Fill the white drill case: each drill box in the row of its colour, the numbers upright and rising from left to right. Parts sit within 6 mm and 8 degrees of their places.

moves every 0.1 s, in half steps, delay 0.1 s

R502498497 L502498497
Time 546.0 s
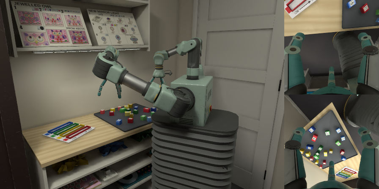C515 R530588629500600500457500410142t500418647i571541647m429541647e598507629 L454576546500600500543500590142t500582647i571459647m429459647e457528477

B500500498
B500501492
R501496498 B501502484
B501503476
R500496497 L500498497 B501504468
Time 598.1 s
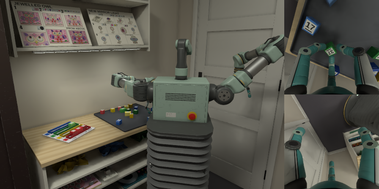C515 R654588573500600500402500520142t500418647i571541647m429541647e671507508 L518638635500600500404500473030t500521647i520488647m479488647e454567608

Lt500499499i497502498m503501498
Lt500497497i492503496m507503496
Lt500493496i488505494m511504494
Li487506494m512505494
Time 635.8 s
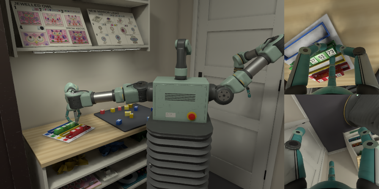C515 R654588573500600500402500520142t500418647i571541647m429541647e671507508 L377637587500600500547500588032t500522645i522489646m477489645e406579523

L552446550500516500500t500508501i504496500m497497500
L584456584500528500500t500508501i505496501m497497501e498482562
L607466610500534500500m499498501e500480586
L622476626500540500500t500502501e505476602
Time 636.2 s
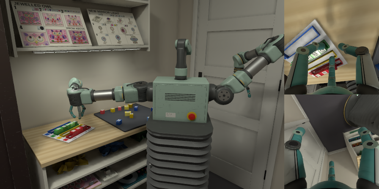C515 R654588573500600500402500520142t500418647i571541647m429541647e671507508 L387629598500600500557500582044t500530646i526486646m473486646e406576530

L629482631500542500500e511468614
L632486634500542500500t500501500i500499500m500499500
L632488634500542500500
L632490634500542500500
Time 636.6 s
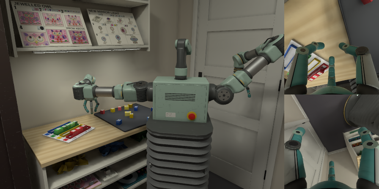C515 R654588573500600500402500520142t500418647i571541647m429541647e671507508 L407627619500600499574501567045t500531647i527485647m474485646e408570549

L632494634501542498500
L632496634503544500500
L632498634503544500500
L634498635503544500500
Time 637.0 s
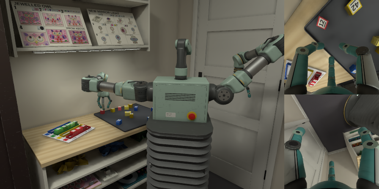C515 R654588573500600500402500520142t500418647i571541647m429541647e671507508 L427627640500600500588501548046t500531647i527484647m473484646e416564570

L634500635501542498500
L634504635501542498500
L630506632500542500500
L620510622502540501500
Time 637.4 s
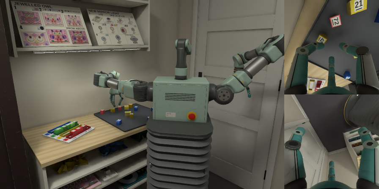C515 R654588573500600500402500520142t500418647i571541647m429541647e671507508 L447627661500600499596500527046t500531647i527484647m473484646e433562592

L607512607502534501500
L585514583503528500500
L562514560503520500500
L539512538
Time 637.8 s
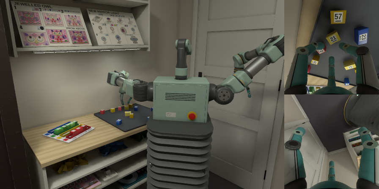C515 R654588573500600500402500520142t500418647i571541647m429541647e671507508 L461630675500600499599500512046t500531647i527484647m473484646e448563604

L523508520503508500500
L511504509
hold
L501500498500500500500
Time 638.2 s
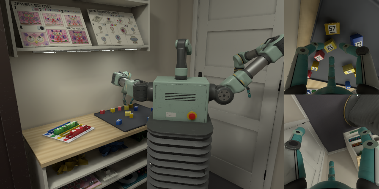C515 R654588573500600500402500520142t500418647i571541647m429541647e671507508 L465631679500600500600500507046t500531647i527484647m473484646e455565609

hold
hold
hold
hold
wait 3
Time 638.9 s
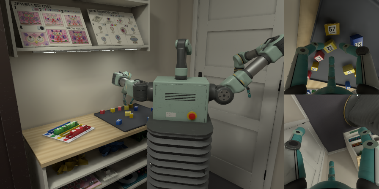C515 R654588573500600500402500520142t500418647i571541647m429541647e671507508 L465632679500600500600500508046t500531647i527484647m473484646e456565609

hold
L495502494500496500500
L489508491500492500500
L489516491
L493520492
L498526496
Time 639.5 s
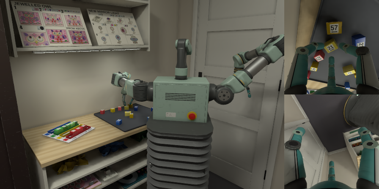C515 R654588573500600500402500520142t500418647i571541647m429541647e671507508 L464633678500600500599500511046t500531647i527484647m473484646e455566609

L501528496t500496500i496502500m503502500
L500524497t500488500i490506500m510506500
L500518497t500497499i496502499m504502499
L500510497t500498500i498501500m502501500
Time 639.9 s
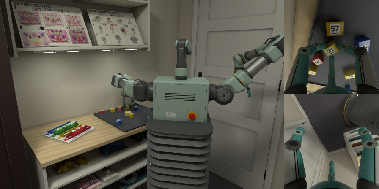C515 R654588573500600500402500520142t500418647i571541647m429541647e671507508 L464638678500600500599500511033t500524647i521487647m478487647e455568609

Lt500499499i498501499m502501499
Lt500494499i493504498m506504498
Lt500491497i489506496m511506496
Lt500491497i489507495m512506495
hold
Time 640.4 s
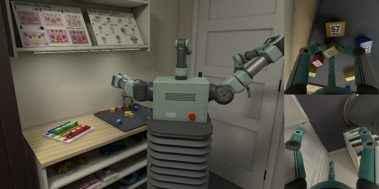C515 R654588573500600500402500520142t500418647i571541647m429541647e671507508 L464639678500600500599500511030t500522646i520489646m480489646e455569609

hold
L501474496m510506496
L499450494500498500500i489505496
L491424483502496501500
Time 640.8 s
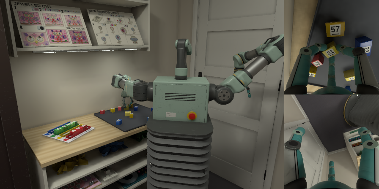C515 R654588573500600500402500520142t500418647i571541647m429541647e671507508 L464638678500600500599500511029t500522646i520489646m480489646e455568608

L476414462500492500500
L450426424500484500500
L424446389500478500500
L403468357500472500500
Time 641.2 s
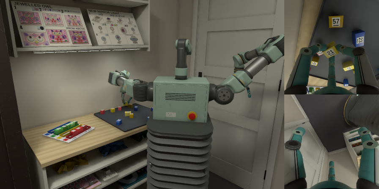C515 R654588573500600500402500520142t500418647i571541647m429541647e671507508 L461627674500600500599500515029t500522646i519489646m480489646e448562604

L393480343500468500500
L391486336498466499500
L391490336498466499500
L391492333498466499500
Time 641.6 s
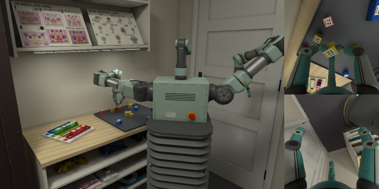C515 R654588573500600500402500520142t500418647i571541647m429541647e671507508 L445623652499600501595500530029t500522646i519489646m480489646e425560584

L391494333498466499500
L391496333498466499500i489506495m511505495
L390498335498466499500
L390498335500466500500e465568338
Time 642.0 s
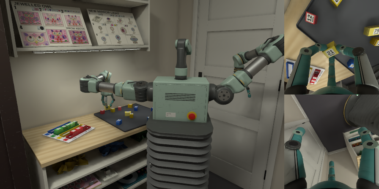C515 R654588573500600500402500520142t500418647i571541647m429541647e671507508 L425622624500600501587500549028t500522646i519489646m480489646e409569551

L390500335500466500500
L391500336500466500500
L390502335497466500500
L388502334497466500500
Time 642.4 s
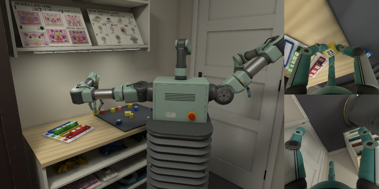C515 R654588573500600500402500520142t500418647i571541647m429541647e671507508 L408623599501600501577499564028t500522646i519489646m480489646e406578526

L388502334497466500500
L388504334499466502500
L391506336499468502500e528502381
L398510347499470502500
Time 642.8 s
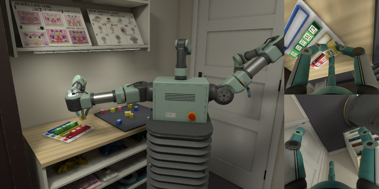C515 R654588573500600500402500520142t500418647i571541647m429541647e671507508 L393624577501600501566499575028t500522646i519489646m480489646e408578509

L409512362499472502500
L427512391499478502500
L446512419500484500500
L466510446500490500500e510506477
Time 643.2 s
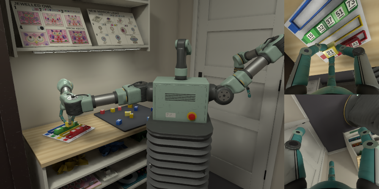C515 R654588573500600500402500520142t500418647i571541647m429541647e671507508 L377626555500600501553499585028t500522646i519489646m480489646e412578495

L481510468
L491506483499496502500
hold
hold
